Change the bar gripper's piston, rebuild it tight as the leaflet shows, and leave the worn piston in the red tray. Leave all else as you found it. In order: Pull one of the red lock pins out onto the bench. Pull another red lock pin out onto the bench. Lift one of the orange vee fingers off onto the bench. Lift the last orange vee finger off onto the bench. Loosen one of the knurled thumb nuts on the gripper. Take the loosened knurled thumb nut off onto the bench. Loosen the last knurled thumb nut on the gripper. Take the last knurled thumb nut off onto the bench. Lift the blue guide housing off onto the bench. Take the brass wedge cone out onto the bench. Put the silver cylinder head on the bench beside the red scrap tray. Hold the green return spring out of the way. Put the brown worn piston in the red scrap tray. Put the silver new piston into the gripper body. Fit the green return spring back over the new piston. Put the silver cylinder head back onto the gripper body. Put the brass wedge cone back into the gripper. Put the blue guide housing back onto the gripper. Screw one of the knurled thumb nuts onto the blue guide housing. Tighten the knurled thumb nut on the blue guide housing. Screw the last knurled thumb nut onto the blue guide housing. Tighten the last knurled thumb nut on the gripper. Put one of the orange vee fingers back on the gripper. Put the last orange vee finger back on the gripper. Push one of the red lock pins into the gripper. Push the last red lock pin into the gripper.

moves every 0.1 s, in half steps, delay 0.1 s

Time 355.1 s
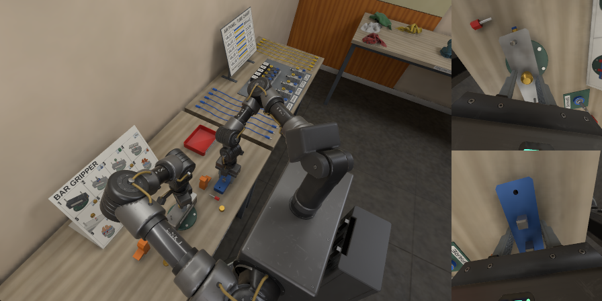C550 R524770428500600500588500452052e552668471 L475747377500600500448500585039e449647331

hold
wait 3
L500500498500500500490
hold
hold
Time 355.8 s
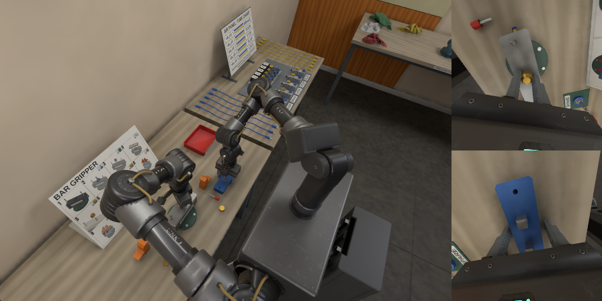C550 R524770428500600500588500452068e552668471 L475747377500600500448500585024e449647331

R500500500
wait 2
R500478500 L500484500
R500454498 L500466498
R491430489 L501458486e497464486
R480420475 L504464470500496500500e490466477
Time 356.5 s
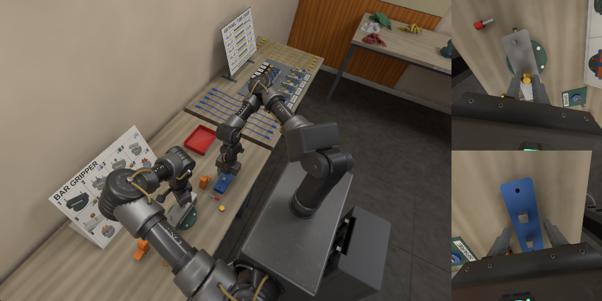C550 R523766428500600500588500452068e553664471 L475744377500600500448500585024e449645330

R455418453 L506480441500486500500e478482463
R433424432 L506502415500478500500e465498450
R418434417 L507522397500472498500e460514445
R416446411 L509534391500470498500
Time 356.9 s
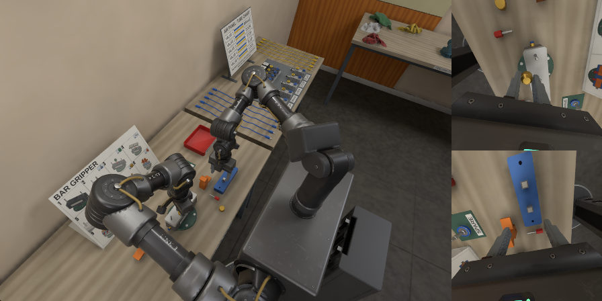C550 R513747417499600500588500452068e542652465 L477740363499600500438499579024e445641322

R416458411 L509542395500468500500
R416466411e412472412 L511548399498468500500
R412476408e415478405 L511554401498466500500
R412486408 L508558405500468500500
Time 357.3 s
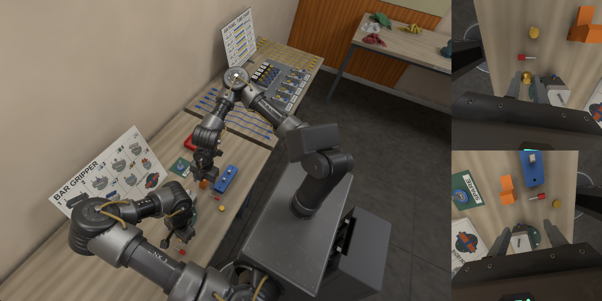C550 R495739398500600500588500452068e521644449 L479750341500600500421500562024e437648311

R414504410 L506560417500476500500
R425520421 L504554438498484500500
R448532447 L503544462498492500500
R472534476 L503530482
